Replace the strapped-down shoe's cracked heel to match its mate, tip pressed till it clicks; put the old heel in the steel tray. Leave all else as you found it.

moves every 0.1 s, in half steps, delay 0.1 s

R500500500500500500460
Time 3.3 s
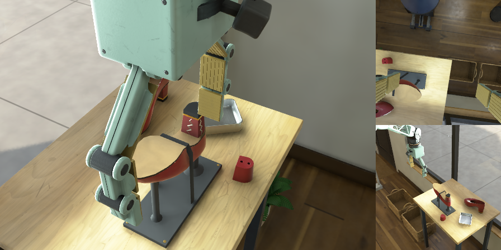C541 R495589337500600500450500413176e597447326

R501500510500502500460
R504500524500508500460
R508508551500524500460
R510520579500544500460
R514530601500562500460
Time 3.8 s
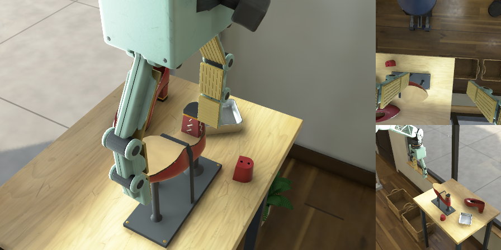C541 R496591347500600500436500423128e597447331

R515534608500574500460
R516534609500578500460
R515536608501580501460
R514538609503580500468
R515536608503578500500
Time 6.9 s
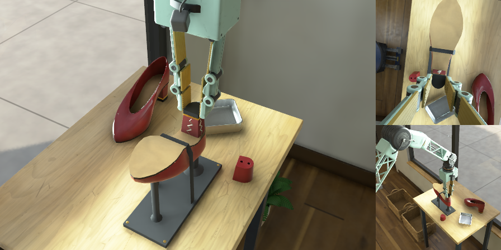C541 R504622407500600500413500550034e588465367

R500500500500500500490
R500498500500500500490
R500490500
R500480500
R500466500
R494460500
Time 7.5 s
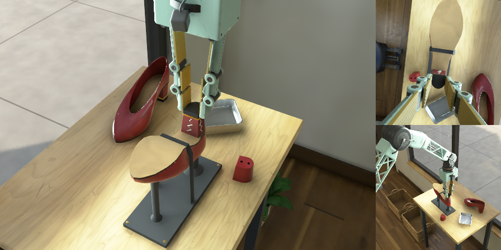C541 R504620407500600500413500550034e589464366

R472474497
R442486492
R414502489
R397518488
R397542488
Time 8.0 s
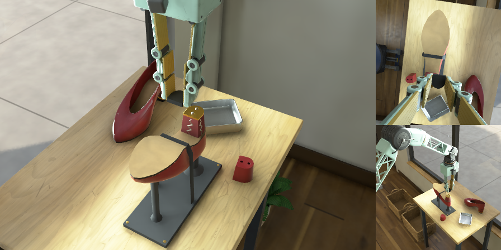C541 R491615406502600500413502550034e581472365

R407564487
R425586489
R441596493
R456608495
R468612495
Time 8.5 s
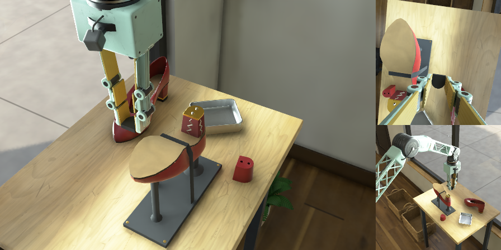C541 R471633403502600500413502550034e564494366

R480614497
R486608500
R492596500
R497580500
R501556499
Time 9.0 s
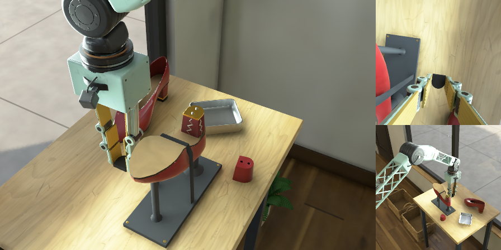C541 R466660403501600500413501550034e557510368

R501534499
R500516500
R500508500501500501518
R500504500
R500500500500500500500
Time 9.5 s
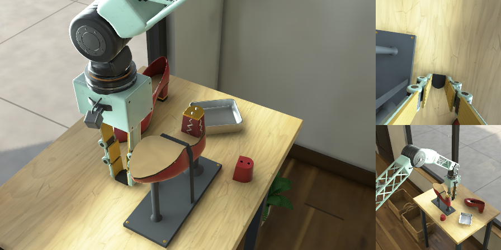C541 R466666403500600500413500550036e556512369

hold
hold
hold
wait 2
R500484500
R500464500
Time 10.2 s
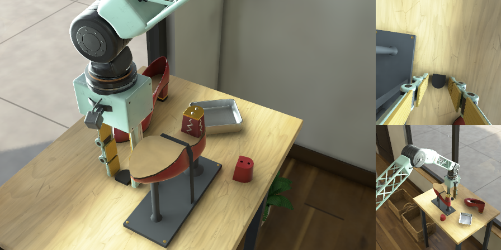C541 R466666403500600500413500550052e556512369

R503430500
R503408500
R507392502
R510388502
R516390502
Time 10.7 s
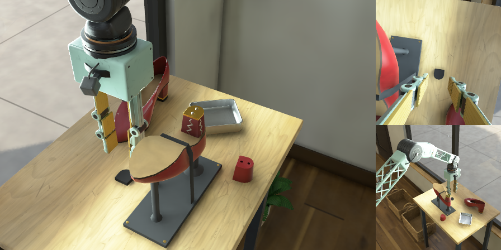C541 R468643403499600501413499550052e563497366

R521390502
R537396504
R551406507
R575434508
R593466510
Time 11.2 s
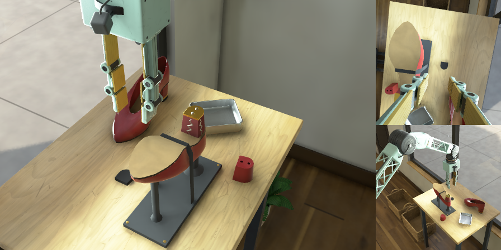C541 R479618404499600501413498550052e576477364

R606490515
R606500515
R588516510
R565532507
R534536503
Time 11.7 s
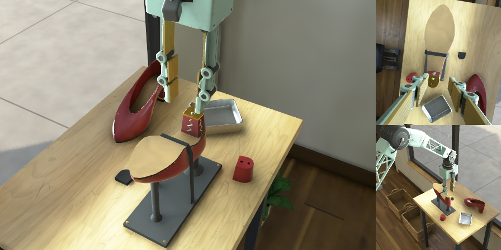C541 R502619407498600500413498550052e589464366

R513530502
R500518500
hold
hold
hold
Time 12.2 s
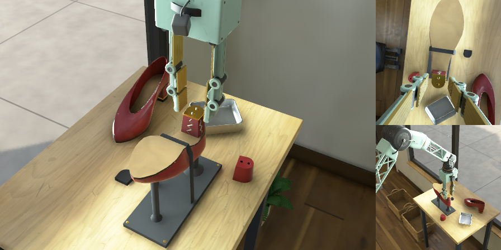C541 R504623407500600500413500550052e588466367

R500500500500500500460
R500500500500500500460
R500500500500500500460
R500500500500500500460
R500500500500500500490
R500500500500500500490
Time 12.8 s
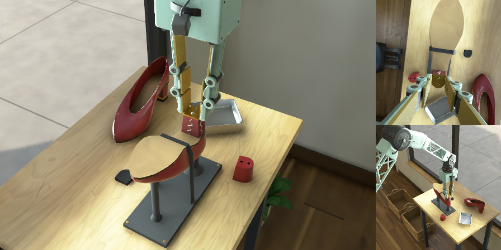C541 R504623407500600500413500550035e588466367

R500498500500500500490
R500482500
R496468501
R476464507
R450474515
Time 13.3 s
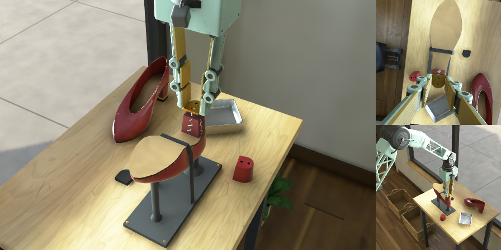C541 R502618408499600500413499550035e589464366

R423492521
R409510527
R410542525
R423568521
R443588516
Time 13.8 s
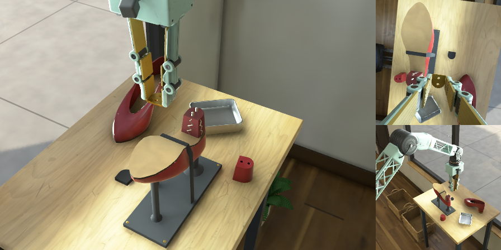C541 R482623413502600499413503550035e575483371

R459598512
R472606508
R479608507
R486606503
R491600503
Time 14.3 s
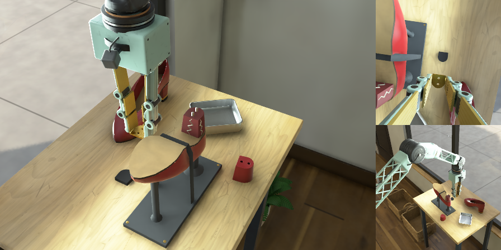C541 R475649416501600500413501550035e564501375

R496588501
R499574501
R500552500
R500532500
R500516500
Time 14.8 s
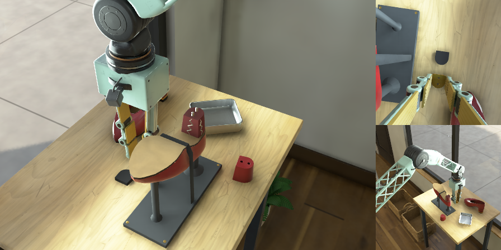C541 R474665416500600500413500550035e560510377

R500508500500500500517
hold
hold
hold
hold
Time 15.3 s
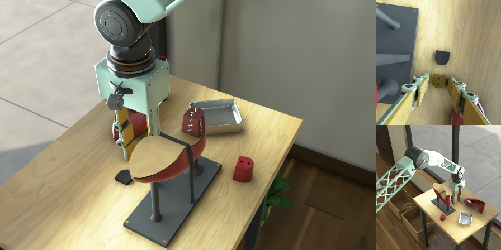C541 R474667416500600500413500550052e560511377

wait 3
R500484500
R500464500
R503432500
R507412499
R511396497
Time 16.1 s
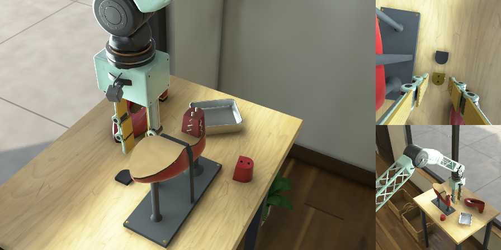C541 R474658416500600500413500550052e563503375

R514394495
R523396492
R531396492
R544400488
R557410484
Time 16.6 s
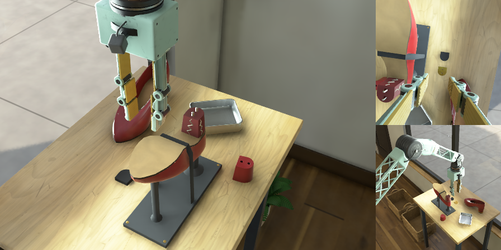C541 R480630414499600501413499550052e574483371

R571426479
R582444476
R581478477
R570510480
R546544487
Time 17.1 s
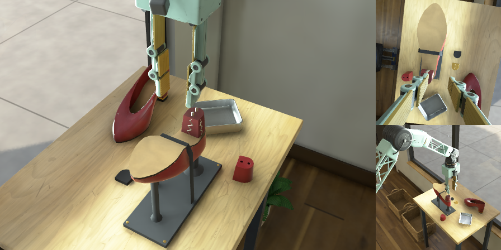C541 R499616409498600501413498550052e589464366

R526558492
R509552497
R504534499
R501514499
R500506500
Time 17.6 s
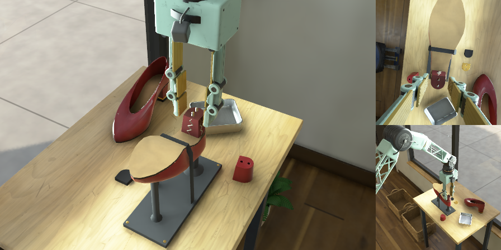C541 R504627407500600500413500550052e586468368

hold
hold
R500500500500500500460
R500500500500500500460
R500500500500500500460
hold
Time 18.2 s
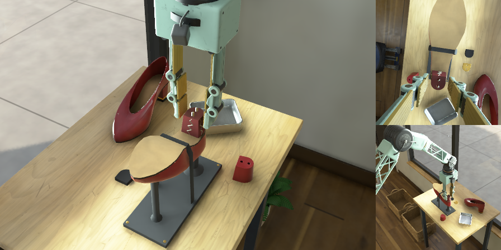C541 R504628407500600500413500550040e586468368

R500500500500500500460
hold
R500496500
R500488500
R500472500
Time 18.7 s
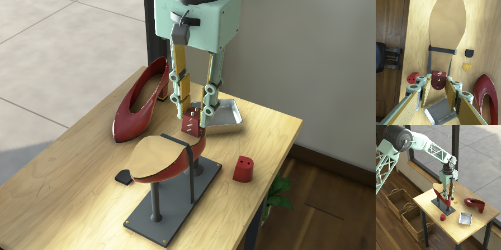C541 R504627407500600500413500550036e586468368

R500456500
R500442500
R500432500
R503434509
R508450526
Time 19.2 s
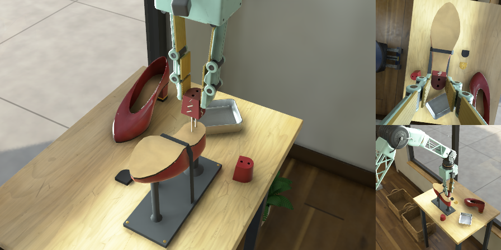C541 R504612408500600500413500550036e592461365

R516484551
R525524575
R528556587
R529572591
R529576588
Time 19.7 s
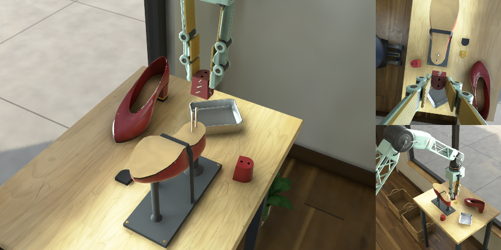C541 R509616424501600499413501550036e593464374

R527580585
R527582583
R525584578
R523582567
R516578551
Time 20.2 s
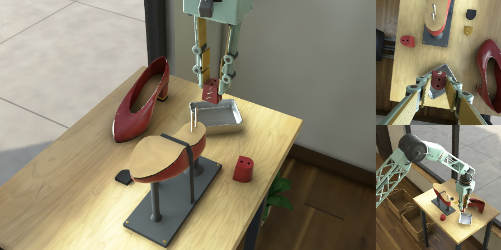C541 R516639446501600498413501550036e590480393

R511564531
R505546517
R503524506
R500510500
hold
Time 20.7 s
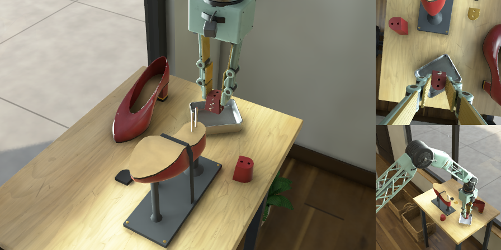C541 R518650451500600500413500550036e588486398

hold
hold
R500510500
R500522500
R500534500
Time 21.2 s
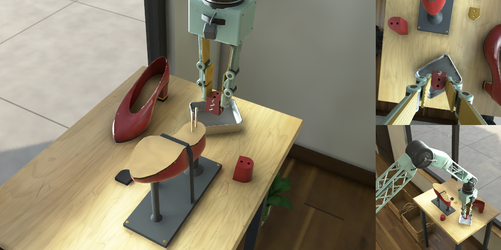C541 R518652451500600500413500550036e587487398

R500540500
R500534500
R500522500
R500510500
R500506500500500500515
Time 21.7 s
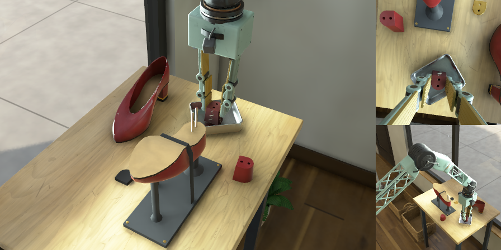C541 R518659451500600500413500550036e585491400

R500504500
hold
hold
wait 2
R501482499
R501462496
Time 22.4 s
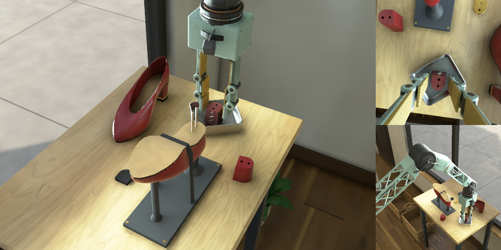C541 R518659451501600500413501550052e585491400

R505436485501496501500
R509428466500492500500
R518446438500492500500
R526480414499492499500
R530508399499490499500
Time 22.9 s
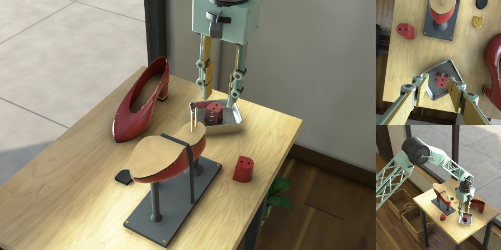C541 R520646444499600501411499546052e590480393

R530514393499488499500
R532518392497490497500
R532520394497490497500
R527518407497492497500
R524514424497494497500
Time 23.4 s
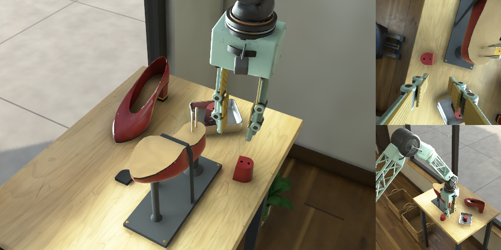C541 R529650415499600502407499537052e589469377

R517514448496496499500
R510510468
R503506486
hold
hold
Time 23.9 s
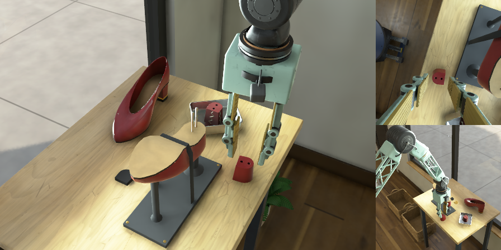C541 R532652404499600501406499535052e588468374

hold
R500508500
R499516499
R499526499
R499530499
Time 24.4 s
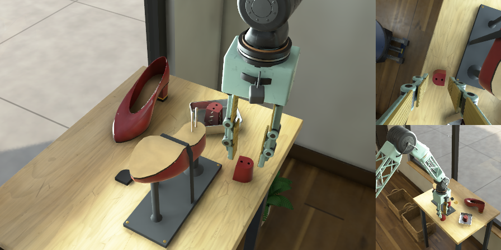C541 R532654404500600500406500535052e587470375

R500528500
R500522500
R500512500
R500508500500500500460
R500502500500500500460
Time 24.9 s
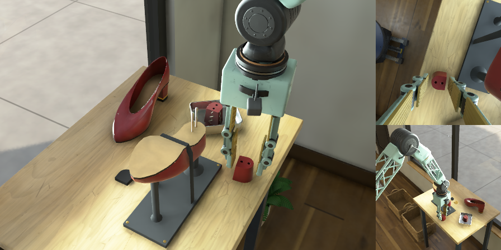C541 R532660404500600500406500535052e584474376

R500500500500500500460
R500500500500500500460
hold
hold
R500498500
R500484500500496500500
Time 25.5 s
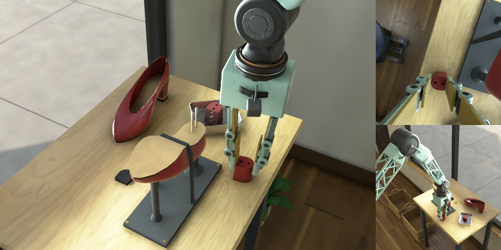C541 R532660404500600500406500535036e584474376

R500466500500490500500
R497436500500472500500
R496414501500454500500
R493398501501440499500
R487396501500432497500
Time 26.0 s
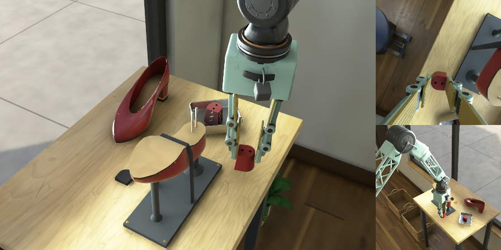C541 R531648404499600500401499517036e590466373

R479396501500428497500
R473398504499428499500
R460402505499428499500
R449412508499428499500
R431430509499428499500
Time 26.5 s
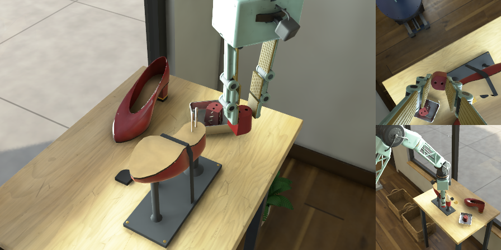C541 R524619405500600500414500449036e600454365

R418450510500432500500
R418476510500446500500
R429498507501462501500
R453514506500478503500
R474518502501490504500
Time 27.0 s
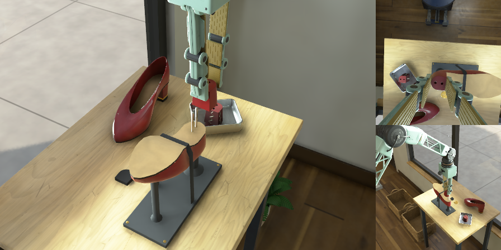C541 R507610407502600500446501416036e594459365

R490514501501496504500
hold
hold
hold
R500504500499502499500
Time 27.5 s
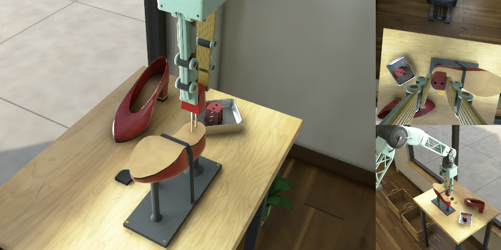C541 R504613407500600501450500413036e592461365

R500508500
R500514500500502500500
R501518499
R501524499
R500532500
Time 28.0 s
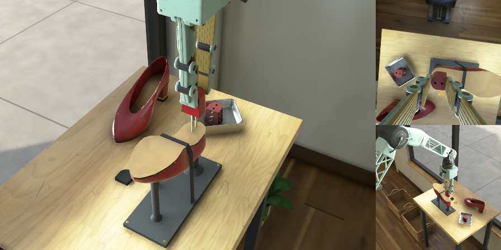C541 R504616407500600500449500414036e590462366

R500540500
R500546500
R500540500
R500530500
R500518500
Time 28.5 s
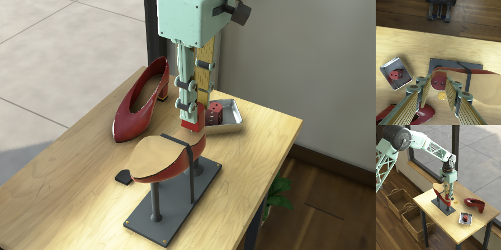C541 R504626407500600500449500414036e586467368

R500512500
hold
hold
hold
hold
hold
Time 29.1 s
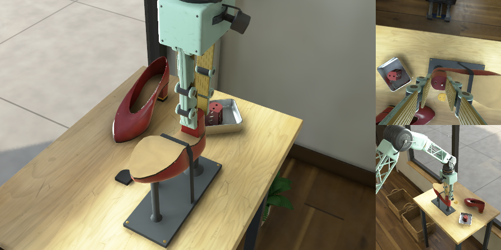C541 R504628407500600500449500414036e586468368

hold
R500500500500500500516
hold
hold
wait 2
R500486500500504500500
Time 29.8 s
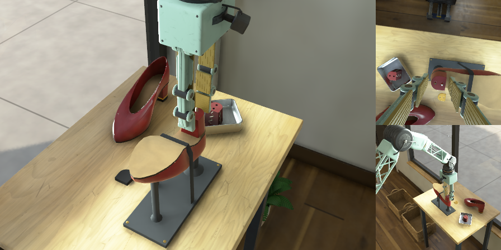C541 R504628407500600500449500414052e586468368

R499468501500510500500
R487450504500522500500
R470446509500536500500
R440472516500554500500
R418508524500568500500
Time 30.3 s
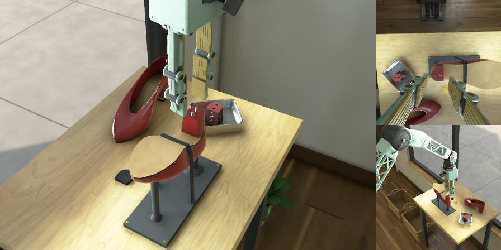C541 R498617409500600501429500430052e586467367

R403548527499578499500
R406564527500582500500
R423582521501584501500
R445602515501584504500
R466616511503582506500
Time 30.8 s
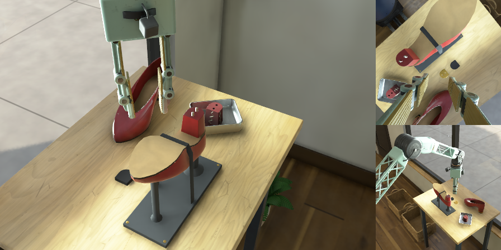C541 R477634415503600499400503495052e569492373

R479618507503582506500
R487608504503570506500
R493594501503552503500
R497566500503532503500
R500544500501518504500
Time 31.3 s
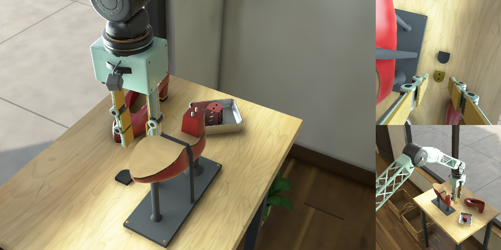C541 R474659416502600500412502547052e561507376

R501522501
hold
hold
hold
R500510500
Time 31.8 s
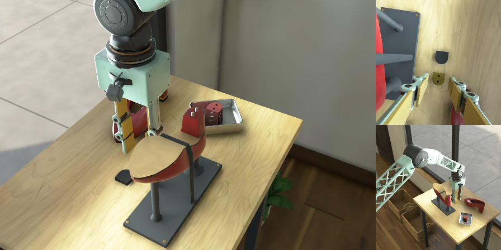C541 R474662416500600500413500550052e561508377

R501520499
R501524499
R500518500
R500512500
R500508500
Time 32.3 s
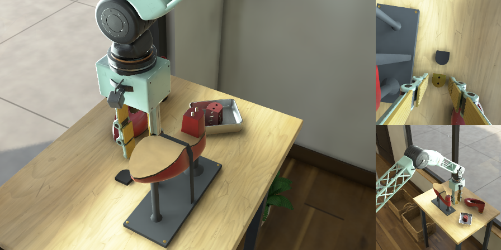C541 R474666416500600500413500550052e560510377

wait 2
R500500500500500500460
R500500500500500500460
R500500500500500500460
hold
R500500500500500500460
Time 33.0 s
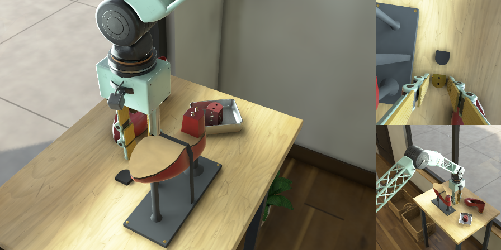C541 R474667416500600500413500550035e560510377

hold
R500492500
R500476500
R500450500
R503422500
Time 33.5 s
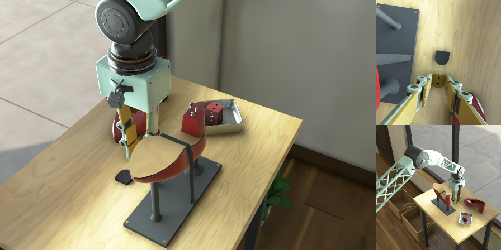C541 R474663416499600500413499550035e561507376

R507402499
R513392496
R517394495
R526394492499500496500
R537398489
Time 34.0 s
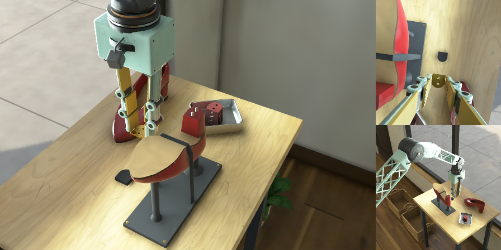C541 R476641415498600500413498550035e568493373

R550404485
R565420481
R581440477
R585466476
R578486477
